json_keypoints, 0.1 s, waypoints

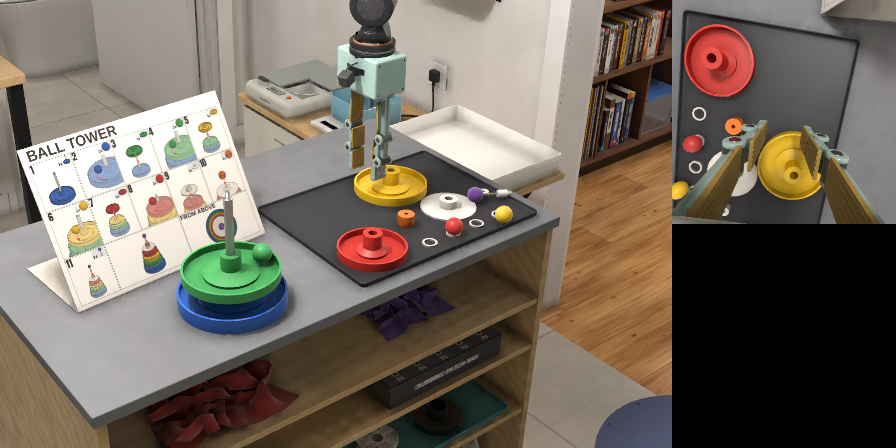R 803 -49 972, 1 1 -100, 68 -73 0, 56. Base. Camera 732 1785 1888, 6 -86 -50, -100 -8 1
{"arm": {"points": [802.0, -51.0, 1091.8, 777.1, -21.6, 972.0, 829.1, -77.2, 971.7]}, "base": [0.0, 0.0, 0.000]}

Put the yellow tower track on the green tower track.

{"arm": {"points": [765.6, -119.2, 1082.3, 739.6, -91.5, 962.3, 791.4, -147.2, 962.3]}, "base": [-0.1, 0.0, 0.000]}
